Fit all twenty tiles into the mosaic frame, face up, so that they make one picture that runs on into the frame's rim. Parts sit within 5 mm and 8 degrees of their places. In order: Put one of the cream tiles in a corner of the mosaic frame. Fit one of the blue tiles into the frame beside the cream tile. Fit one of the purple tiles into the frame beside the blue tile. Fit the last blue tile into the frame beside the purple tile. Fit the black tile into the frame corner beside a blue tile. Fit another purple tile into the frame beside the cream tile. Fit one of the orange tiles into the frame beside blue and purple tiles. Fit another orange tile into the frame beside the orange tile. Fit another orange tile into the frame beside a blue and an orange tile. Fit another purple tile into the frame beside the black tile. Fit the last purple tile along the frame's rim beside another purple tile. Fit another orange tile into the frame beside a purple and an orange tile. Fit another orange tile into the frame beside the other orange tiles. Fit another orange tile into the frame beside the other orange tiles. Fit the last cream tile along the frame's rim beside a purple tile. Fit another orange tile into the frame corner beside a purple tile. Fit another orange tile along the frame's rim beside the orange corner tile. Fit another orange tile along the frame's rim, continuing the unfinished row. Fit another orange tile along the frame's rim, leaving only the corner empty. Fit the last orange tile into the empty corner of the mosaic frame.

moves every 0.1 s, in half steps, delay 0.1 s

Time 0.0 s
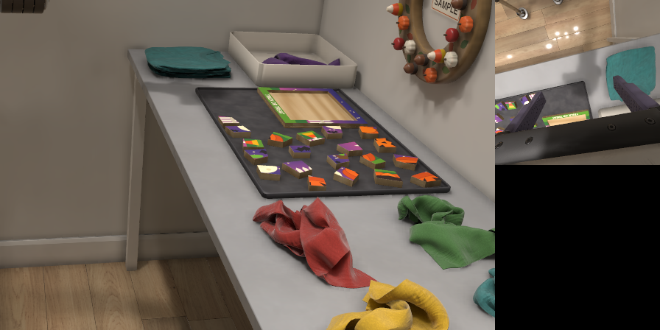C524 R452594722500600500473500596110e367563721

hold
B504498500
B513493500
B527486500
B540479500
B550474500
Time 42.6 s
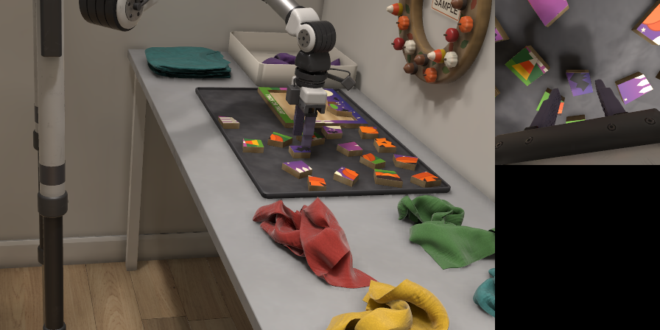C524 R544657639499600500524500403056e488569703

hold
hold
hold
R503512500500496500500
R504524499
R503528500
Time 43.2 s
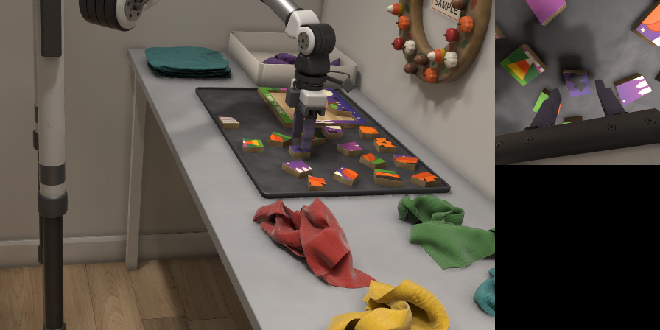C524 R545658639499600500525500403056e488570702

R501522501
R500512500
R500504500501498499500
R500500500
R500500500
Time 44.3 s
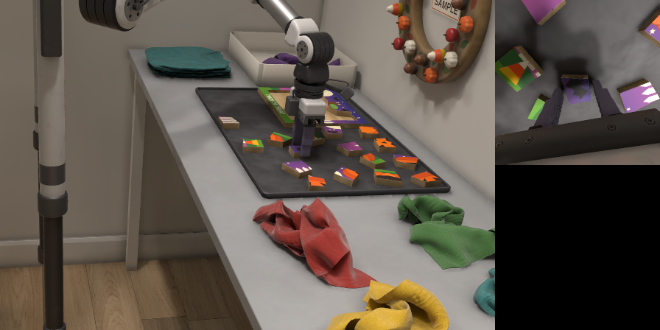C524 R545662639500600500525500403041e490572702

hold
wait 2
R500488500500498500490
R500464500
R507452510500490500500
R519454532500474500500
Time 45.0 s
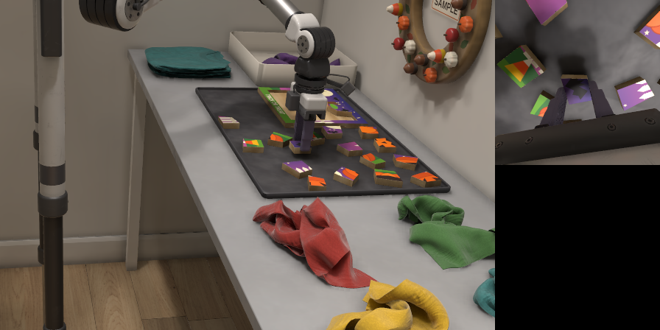C524 R545658639500600500526500404037e489571702

R532466560499452501500
R544474582500434500500
R551480598500422500500
R556484606500418500500
R560490611500418500500
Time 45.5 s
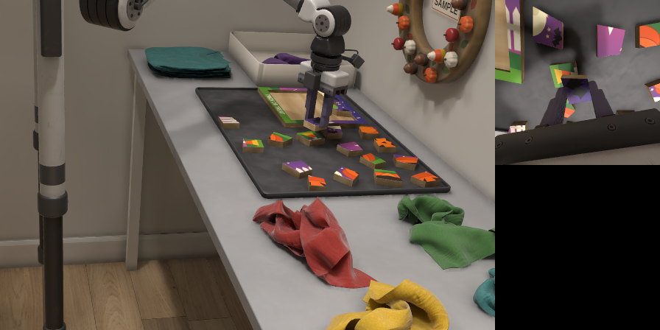C524 R554650657499600500570500429037e484566704

R560498611501418499500
R559506609501418499500
R559512609501418499500
R555516605500424500500
R549518594501434499500
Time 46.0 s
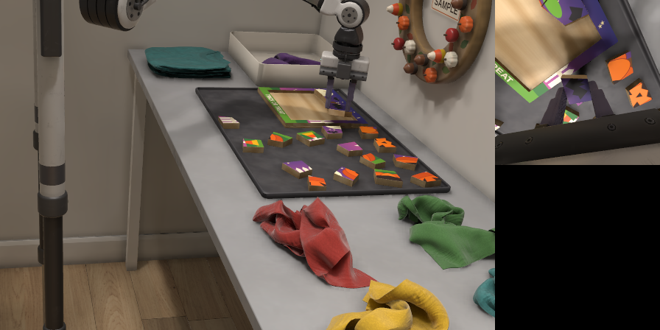C524 R569651685499600500600501493037e485569704

R539518573501450499500
R530520549501466499500
R517516530500482500500
R508510512
R503502503
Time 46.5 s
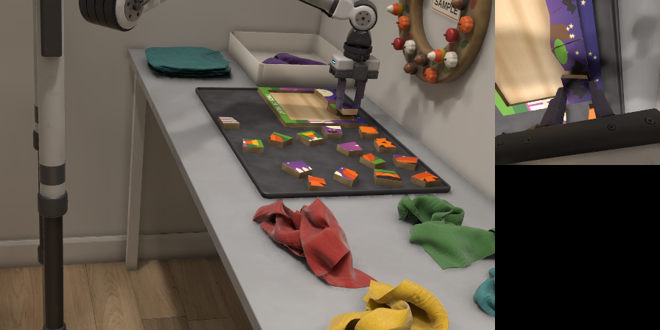C524 R577655699499600499597501526037e490574702

hold
hold
R496504498501502499500
R493508498
R494516500
R497522500
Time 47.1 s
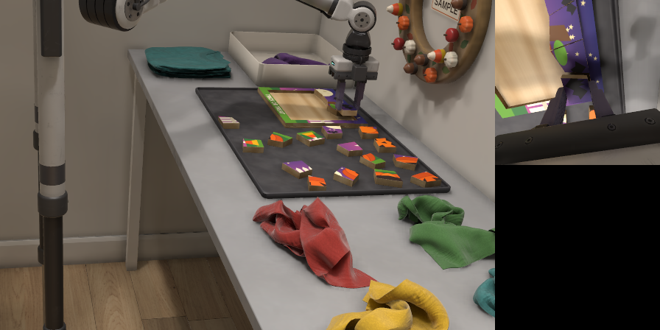C524 R576656699500600500597500525037e490575703

R507524502
R514518503
hold
hold
R500500500
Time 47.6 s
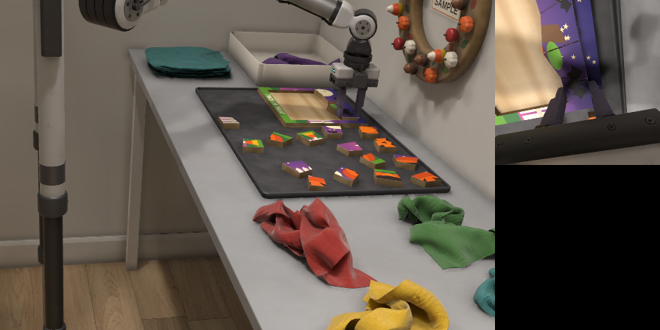C524 R578661700500600500597500525037e492578702

hold
hold
R500500500501500501521
hold
hold
hold
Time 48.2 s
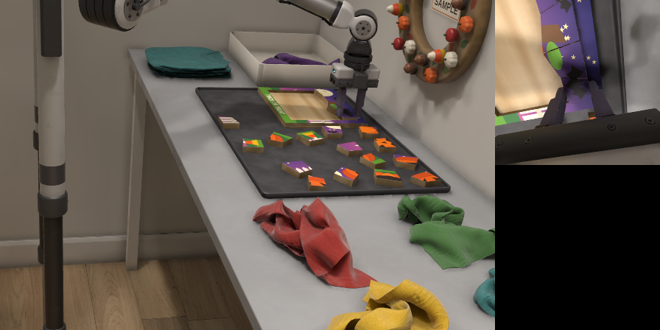C524 R578661700499600501597500525037e492577702

hold
hold
R500492500
R500478500
R495472489499502499500
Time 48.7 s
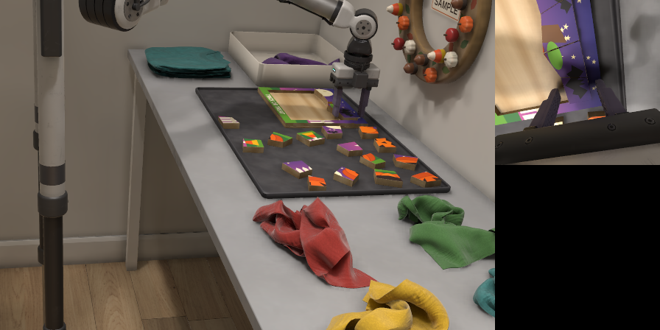C524 R578660700499600501597500525058e492577702

R485476470497506500500
R473484445499510501500
R464488424500514500500
R460496414500514500500
R462504418500512500500
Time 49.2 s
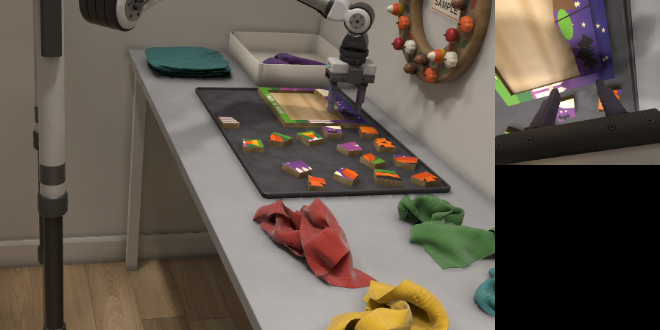C524 R572655688500600500598500518058e488572703

R470510433499510501500
R476514451499508501500
R487512471
R493506487
R499502496500500500500
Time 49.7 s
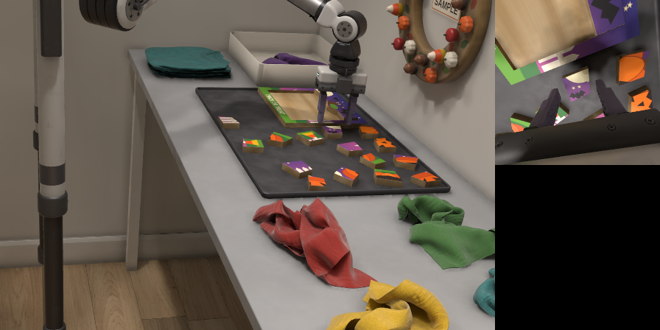C524 R566657675500600500599500511058e487569703

hold
hold
R501510501500502500500
R501522501
R500526500
R500522500
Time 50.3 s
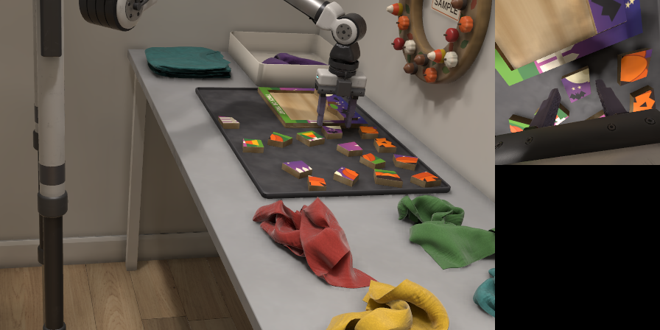C524 R566659675500600500599500510058e487570703

R500512500
hold
hold
R500500500500500500479
hold
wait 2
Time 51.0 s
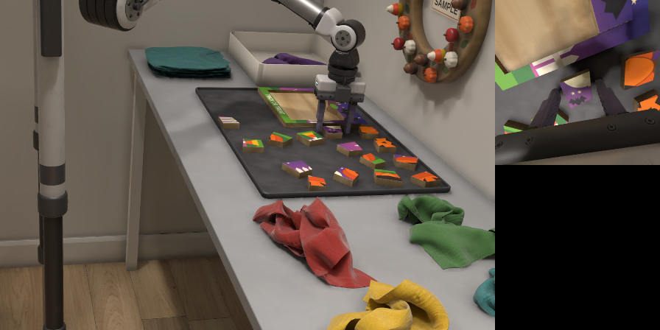C524 R566662675500600500599500510058e488572703

hold
hold
R500496500
R500476500500500500491
R500456503500504500500e493484501
R496452523500518500500e480482508
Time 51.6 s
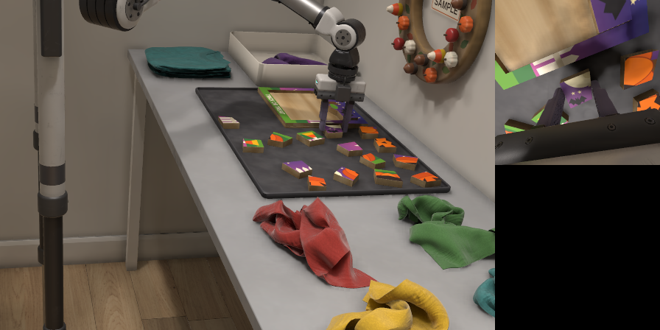C524 R566661675500600500599500510044e487571703

R491462546500534500500e473492515
R488470577500554500500
R484476597501570501500
R481482611501578501500
R479488615501580501500
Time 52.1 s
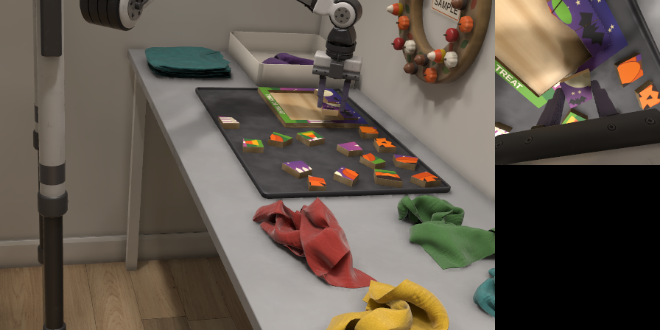C524 R564651688500600500597500476043e480569707

R479494618500580500500
R479502618500580500500
R479508618500580500500
R481514614501580501500
R483516604501572501500
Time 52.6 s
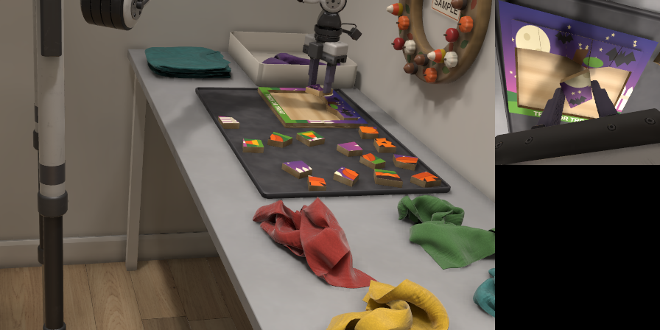C524 R559650717500600500559500419043e471574712

R484518589500560500500
R488518566500542500500
R493518545500526500500
R498510521
R500504508
